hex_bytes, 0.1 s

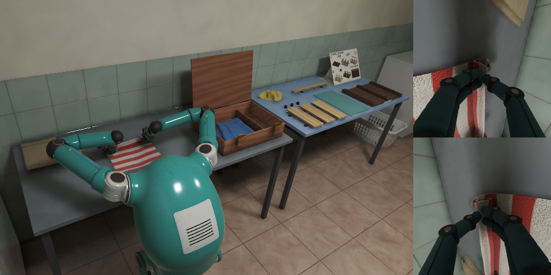R -295 1106 1614, -38 71 59, 39 70 -60, 0, tips 0 -9 147, 12 5 148, -12 7 147. L -480 1107 1487, -37 73 57, -39 -68 61, 0, tips 0 8 147, 12 -7 147, -12 -7 147. Base. Camera 1153, 4 55 83, 100 -8 0

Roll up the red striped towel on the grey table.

7FB8407EB8477F1808FFF8008008008008008008008008008007C77DF79B7F17F7FFF800800800800800800800800800800800800
